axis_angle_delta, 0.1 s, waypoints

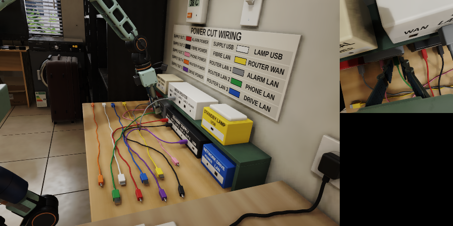R 613 237 785, 34 1 -94, 0 -100 -1, 24. Camera 307 -653 1129, 36 86 -36, 93 -36 8

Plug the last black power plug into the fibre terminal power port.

position: -0.3 0.0 4.0; rotation: -0.71 0.49 -0.51 1.0
